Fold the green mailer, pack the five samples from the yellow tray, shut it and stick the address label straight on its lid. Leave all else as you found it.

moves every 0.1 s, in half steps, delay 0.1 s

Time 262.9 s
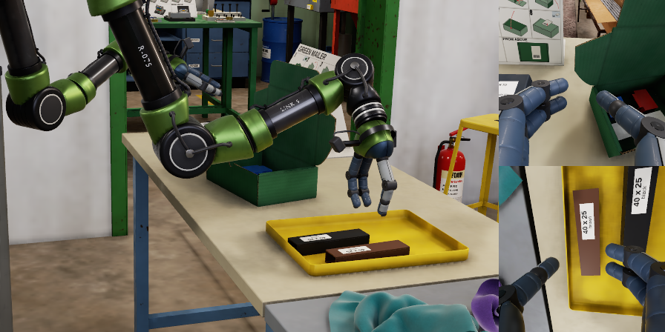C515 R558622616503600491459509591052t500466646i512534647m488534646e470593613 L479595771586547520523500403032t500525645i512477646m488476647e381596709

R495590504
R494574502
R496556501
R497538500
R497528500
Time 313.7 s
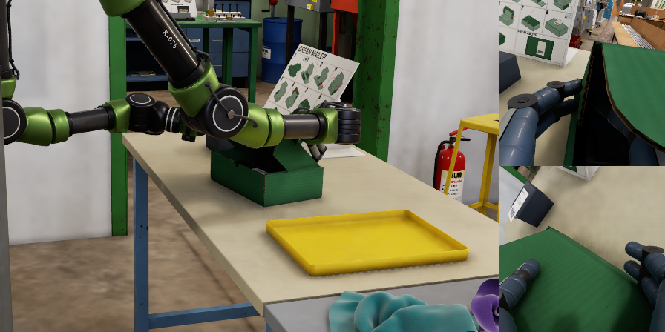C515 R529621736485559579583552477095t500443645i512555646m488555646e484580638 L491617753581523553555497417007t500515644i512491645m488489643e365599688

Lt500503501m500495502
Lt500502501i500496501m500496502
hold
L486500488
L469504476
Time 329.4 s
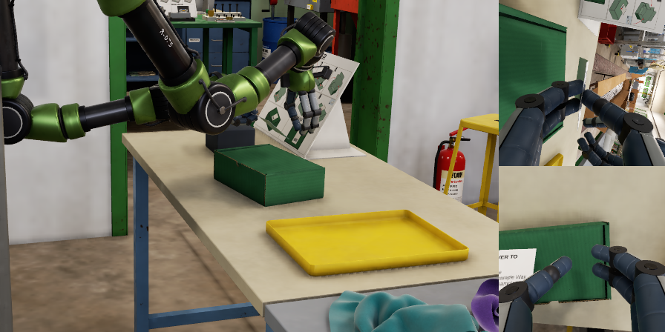C515 R532606722512599507550500413021t500480646i512519647m488519647e478580645 L505602731567550555544414525000t500507645i512495647m488493646e375599690

L521540464
L508532484
L501516494
hold
hold
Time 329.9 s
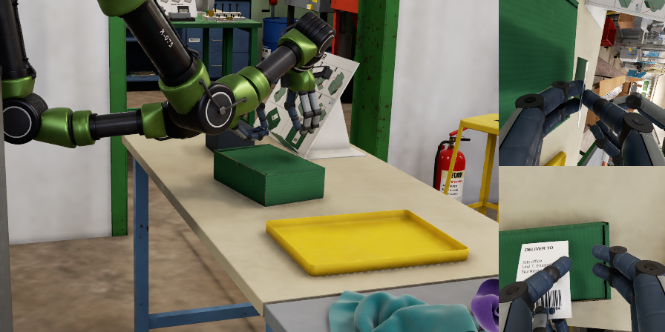C515 R532606722512599507550500413021t500480646i512519647m488519647e478580645 L509608725566549557543413525000t500507645i512495647m488493646e378599690

hold
hold
hold
hold
L496500501
hold
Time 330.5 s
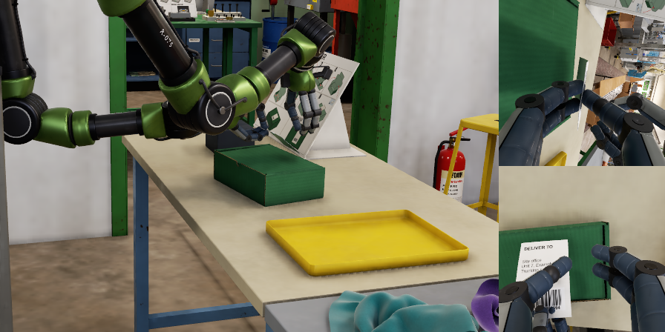C515 R532606722512599507550500413021t500480646i512519647m488519647e478580645 L509608725566549556543413525000t500507645i512495647m488493646e378599690

hold
hold
R481504532496500508500 L502504496
R465510564493498518500 L506510491
R459516576492498519500 L504516489500500503500
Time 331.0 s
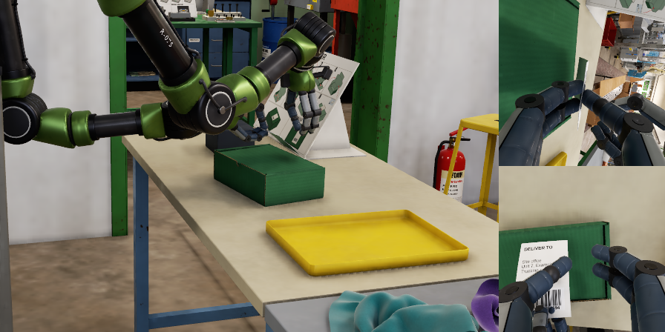C515 R532606723511599506550500413021t500480646i512519647m488519647e478580645 L509609725566549556543413525000t500507645i512495647m488493646e377599690

R465522561494500515500 L500522490496500505500
R475526534497500510500 L493526490494500509500
R483530510 L490530490494500512500
R486534498 L490530493490500517500
R487538492 L491528494487500522500
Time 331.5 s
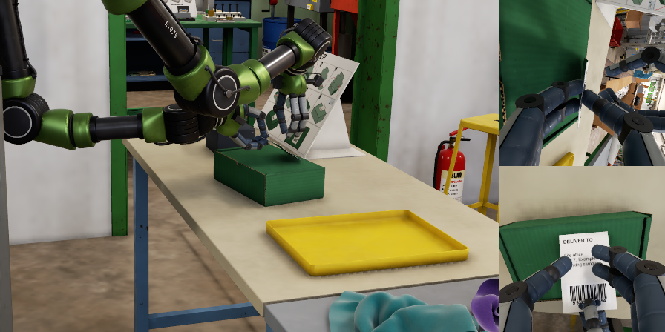C515 R525612735500600502551502414021t500480646i512519647m488519647e479574653 L508615723563555555548417528000t500507645i512495647m488493646e378599690

R487538492 L496524498485500526500
R487536492 L499522498485500526500
R487534492 L502516499487500522500
R490532493 L500510500490500517500
R491530494 L500506500
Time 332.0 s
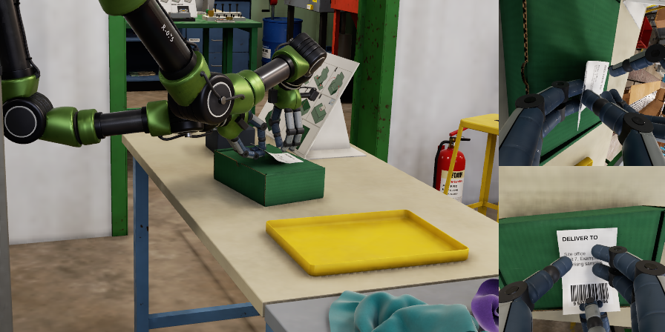C515 R522620733500600502551502414021t500480646i512519647m488519647e476577650 L508620723552571548562430536000t500507645i512495647m488493646e382598690

R494528495
R495524496 L499500498498500501500
R496520498
R496520498
L499496498
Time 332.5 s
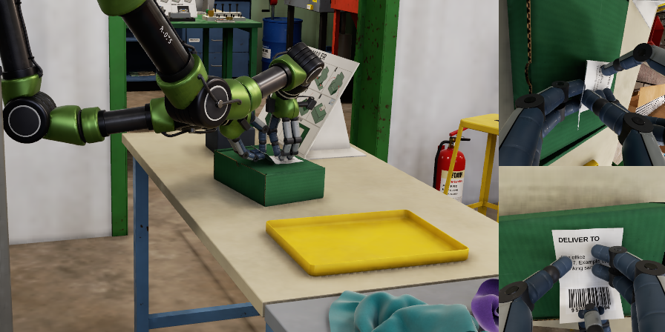C515 R521624733500600502551502414021t500480646i512519647m488518646e475578650 L508621723549573547564433537000t500507645i512495647m488493646e383598690

hold
Rm500501501
Ri500499500
R498518497 L500500500
hold
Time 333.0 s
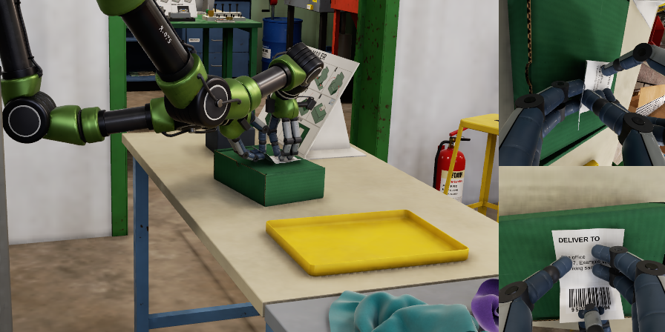C515 R521625733500600502551502414021t500481645i512519646m488518646e476578650 L508622723549573547564433537000t500507645i512495647m488493646e383598690

Rm500501502
Ri500499501
L499496498
Lt500490496
Lt500495498i500505498m500503499
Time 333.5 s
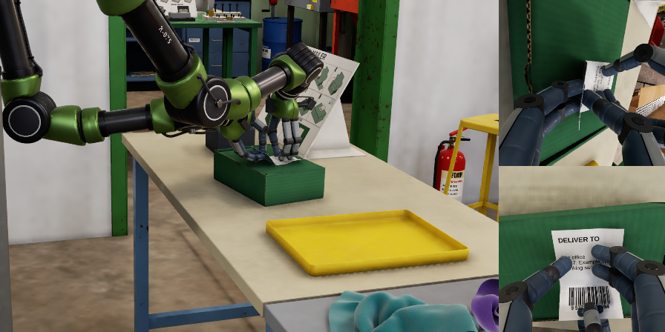C515 R521625733501600502551502414021t500480645i512519646m488518646e476578650 L508622723549573547564433537000t500507645i512494647m488493646e383598690

Lt500501500i500499500m500499500
Rm500502502 Lt500502500i500498500m500498500
Lt500503500i500497500m500497500
Lt500504500i500496500m500497500
Lt500506500i500492499m500494500
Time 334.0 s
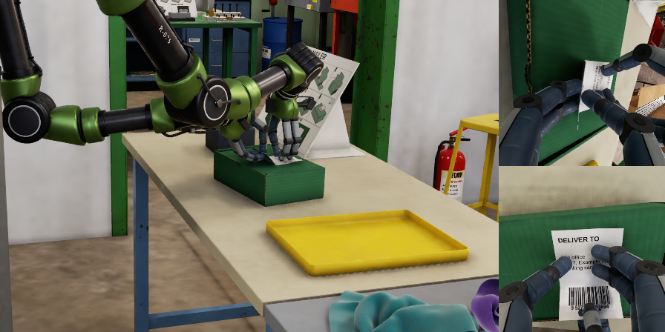C515 R521625733501600502551501414021t500480645i512518646m488518646e476578650 L508622723550573547564433537002t500509645i512491648m488490646e383598690

Lt500505500i500492499m500493500
Rm500503502 Lt500504500i500494498m500494500
Ri500500501 Lm500496500
Lm500499500
Lm500503500
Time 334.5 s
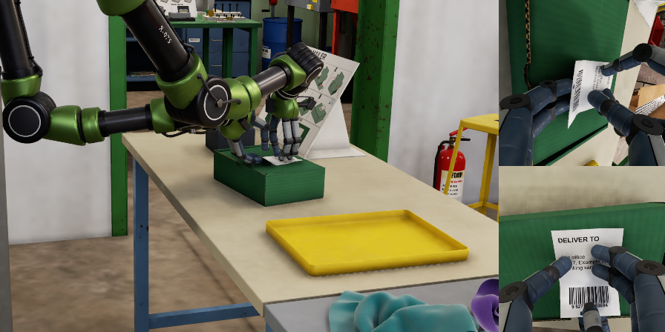C515 R521625733501600502551501414021t500480645i512518646m488518646e476578650 L508622723550573547564433537016t500515645i512483647m488482647e383598690

Li500501499m500504500
Rm500504502 Li500502499
Li500502499m500503500
Li500502499
Lm500503499
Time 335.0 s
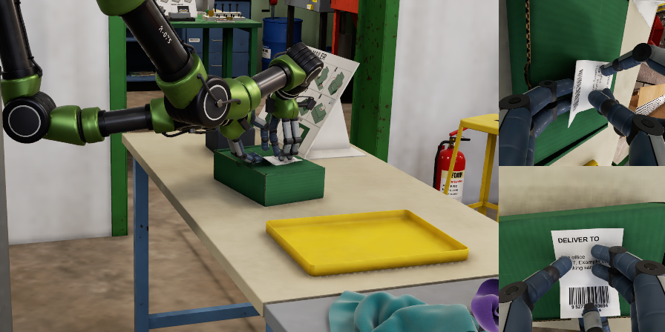C515 R521625733501600502551501414021t500480645i512518646m488518646e476578650 L508622723550573547564433537014t500516645i512484646m488484647e383598690

Ri500500501 L492492496502500499500i500502500
Ri500500502 L483482490504500495500
L472472483506500488500
L463464478510500483500
Rm500505502 L454462479513498478500m500503499
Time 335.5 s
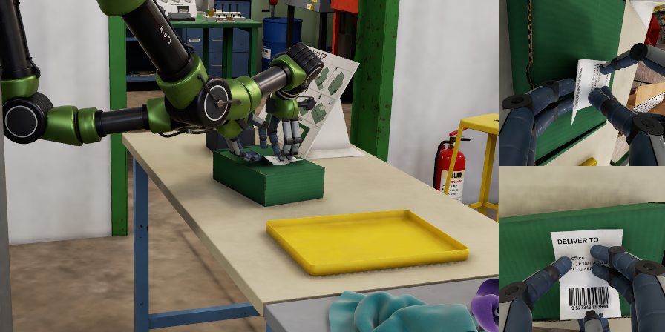C515 R521625733500600502551501414020t500480645i512516646m488518646e475578650 L506620722552571548562430536014t500516645i512485647m488484647e380598690

Ri500504502 L450458487515496474500m500505497
R500518497500500500500i500505502 L452460513514492475500m500509495
Ri500506503 L456466548510484483500m500511495
Rt500499501i500505501m500507503 L458474581507478490500i500500501
Rt500499501i500506502 L464486602504476495500m500501500
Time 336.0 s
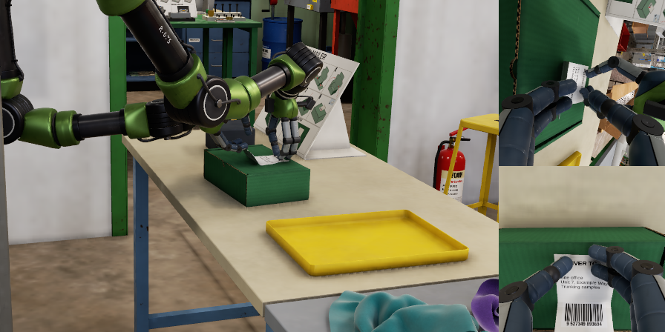C515 R521624733501600502551502414019t500481645i512516646m488517646e475578650 L496611724559556558547417532012t500516645i512486646m488487646e369599690

Rm500507503 L465490611502474496500m500497501
Rt500498501i500507502m500507503 L464488612500474497500
Rm500507503 L458488611500472497500m500498501
Ri500507502 L453488610500472497500
Rt500497501i500508502m500508503 L449490608500472497500
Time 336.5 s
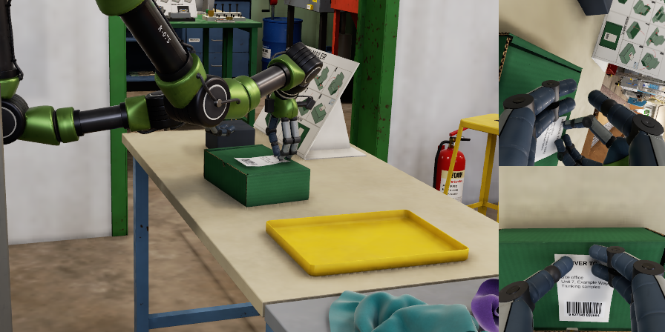C515 R521624733501600502551502414019t500482645i512516646m488518646e475578650 L487609749549554569537416539013t500516645i512486647m488486646e369599690

L446488605502474499500
Ri500508502 L457492582502480499500
Ri500508502 L475494546
Rt500496501i500509502 L490498517500494500500
Rm500508503 L498498501
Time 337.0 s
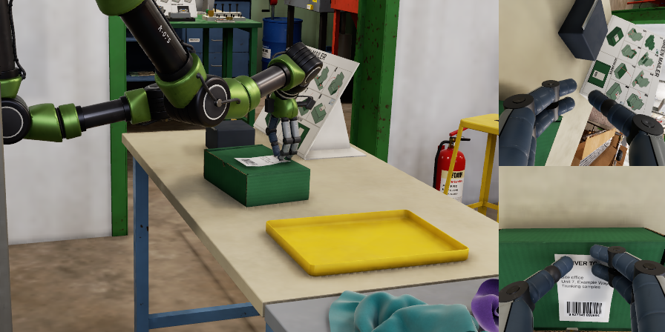C515 R521624733501600502551502414019t500482645i512518646m488518646e475578650 L478607767539553575530415544013t500516645i512486647m488485647e370599690

hold
Rt500496501m500509503
R498512494
R494500492
R479494486498504501500
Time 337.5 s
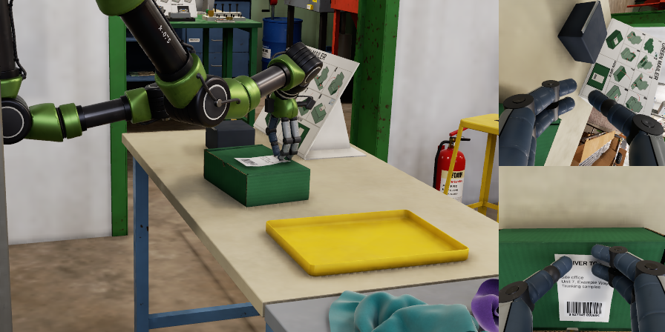C515 R521624733501600502551502414022t500480646i512520647m488518647e475578650 L478607767538553576530416544013t500516645i512486647m488485647e370599690

R458492477500508500500t500498500
R440494470500510500500t500502499i500501500 L498498497
R432498469500510500500i500497499m500502500
R442506476500508500500i500494499m500495499
R464514485i500494499m500493498
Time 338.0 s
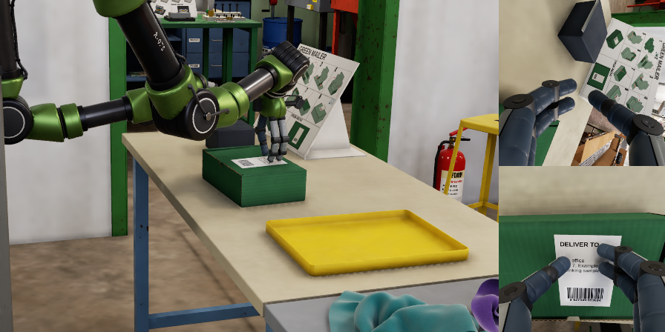C515 R513623729501600502546501411029t500479646i512525648m488526649e469584644 L478607767538553576530416544013t500516645i512486647m488485647e370599690

R482518493t500501500m500494498
R493518498
R496518498m500497499
Ri500499500
R494510499m500497500
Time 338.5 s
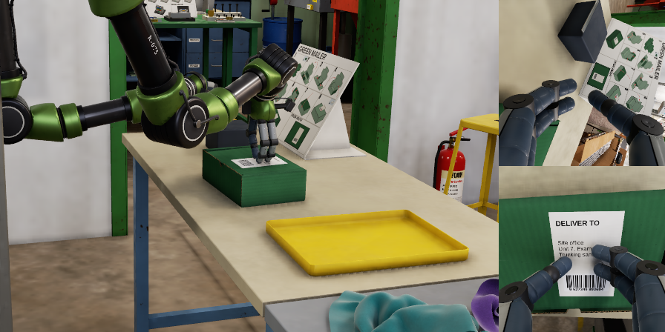C515 R508625727502600502544501410022t500480645i512519646m488520646e465587642 L478607767538553576530415544013t500516645i512486647m488485647e370599690

R493500498
R484494492t500502499i500498500m500498500
R471490484t500506498i500496499m500497499
R463492480501500502500
R462500479t500498501i500501501m500502501
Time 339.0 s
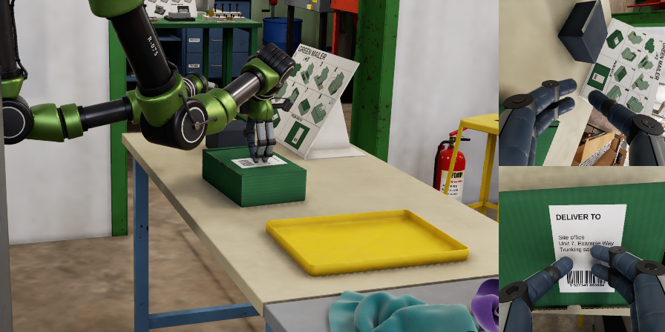C515 R506624726501600502544501410018t500483644i512517646m488517646e464588641 L478607768538553576530416544013t500516645i512486647m488485647e370599690

R471508484t500495502
R484516492
R493516498i500501500m500501500
R497516500
hold
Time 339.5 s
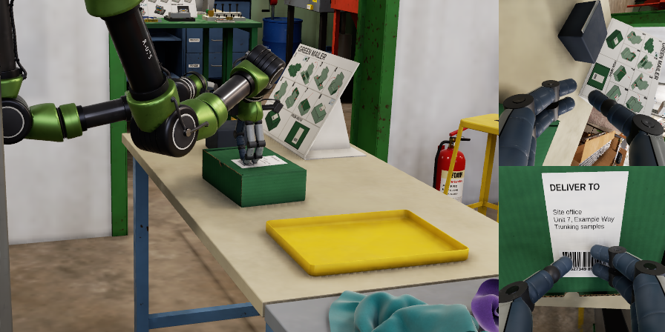C515 R501625724501600502544502410021t500481646i512518646m488518646e461590637 L478607767538553576530415544013t500516645i512486647m488485647e370599690

Ri500501501
hold
hold
R501494494501502502500t500493500i500507501m500506501 Lt500505500i500495500m500495500
R506474488503504500500t500482500i500517501m500516501 Lt500513500i500487500m500487500
R518458477509510496500t500480499i500522500m500521500 Lt500519500i500481500m500481500
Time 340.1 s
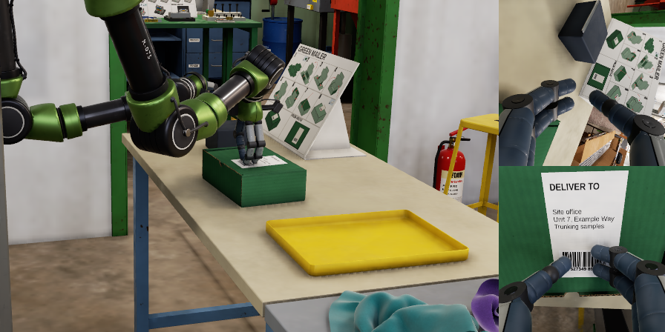C515 R501625723501600502544502410027t500477645i512521646m488521647e461590637 L478607767538553576530416544018t500518645i512483647m488483647e370599690

R528450464514516492500t500489500i500513500m500512500
R538454447520522487500t500498500i500503500m500503500
R545458434525526486500i500498500 Li500496499
R549458426528530484500t500502500
R549456421527530482500
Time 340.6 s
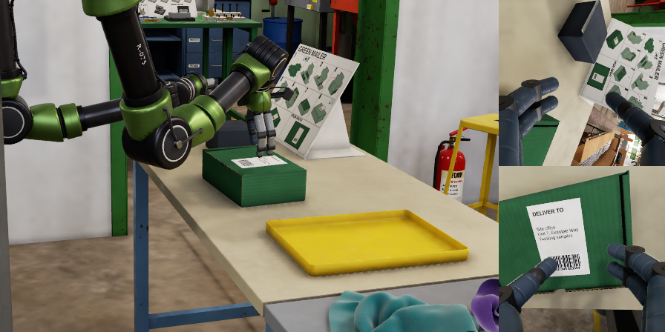C515 R510614712511598517529514405054t500464645i512535647m488535647e456595626 L478607767538553576530416544053t500536645i512466647m488466647e370599690

R546452418526530481500
R541446414527530480500
R534440412527532480500
R528440414526530481500
R517456440516522485500
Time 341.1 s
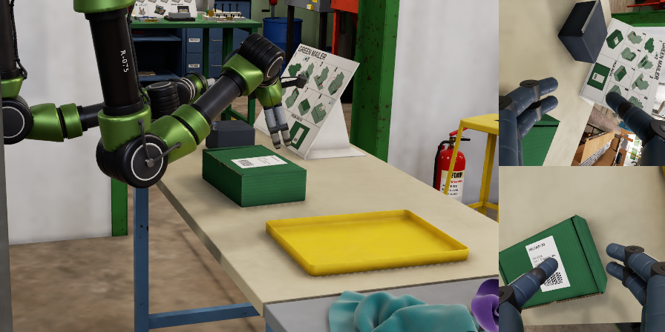C515 R519603696528591531511529405054t500464645i512535647m488535647e448598613 L478607767538553576530416544053t500536645i512466646m488466647e370599690

hold
R502492493
R500500500500500500500
hold
hold
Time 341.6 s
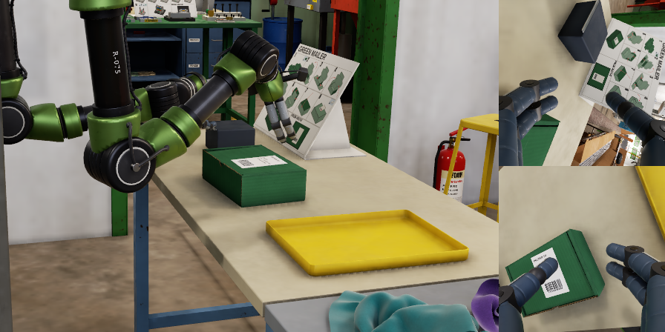C515 R521599691535587534506534406054t500464645i512535647m488535647e443599609 L478607767538553576530416544053t500536645i512466646m488466647e370599690

R498498497
hold
hold
hold
hold
hold
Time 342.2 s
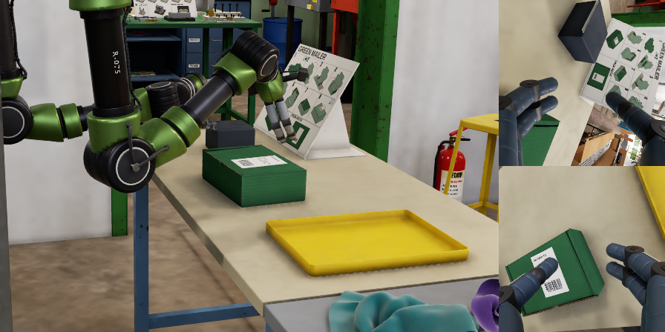C515 R521599690535587534506534406054t500464645i512535647m488535647e443599609 L478607767538553576530416544053t500536645i512466646m488466647e370599690

hold
hold
hold
hold
hold
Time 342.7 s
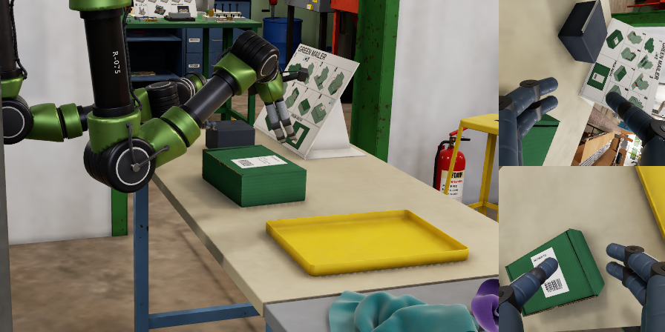C515 R521599690535587534506534406054t500464645i512535647m488535647e443599609 L478607767538553576530416544053t500536645i512466646m488466647e370599690

done
